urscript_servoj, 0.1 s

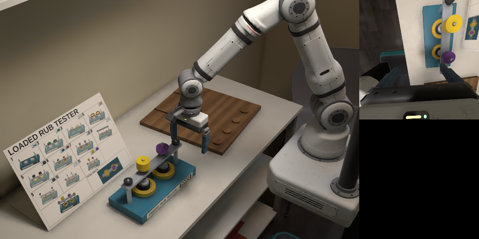R joints -42 21 117 0 42 -48, 400 303 236, 0 0 -100, 100 0 0, 110. Torso joints 537. Base. Camera -286 1307 1203, 47 -66 -58, -81 -59 1
servoj([-0.7298, 0.3625, 2.0400, -0.0062, 0.7377, -0.8343])
rq_move(0)
set_torso([0.537])
set_base([0.000, 0.000, 0.0000])

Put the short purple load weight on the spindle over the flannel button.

halt
